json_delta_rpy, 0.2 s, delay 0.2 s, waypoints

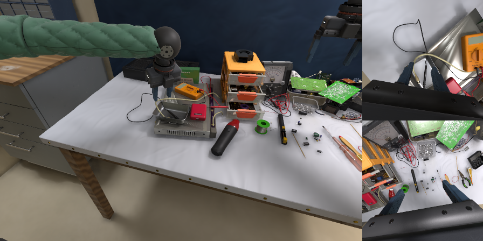R 836 -265 1007, 0 0 -100, 3 -100 0, 98. L 687 261 868, 17 19 -97, 72 -69 -1, 45. Camera 144 25 1232, 74 22 -64, 28 -96 0

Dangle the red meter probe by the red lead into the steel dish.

{"right": {"position": {"x": -11.1, "y": 68.5, "z": -61.7}, "rotation": {"roll": 0.0, "pitch": -0.1, "yaw": 5.1}, "grip": 0.41}, "left": {"position": {"x": 31.5, "y": -58.8, "z": 36.5}, "rotation": {"roll": -9.3, "pitch": 2.5, "yaw": 1.7}, "grip": 0.30}}
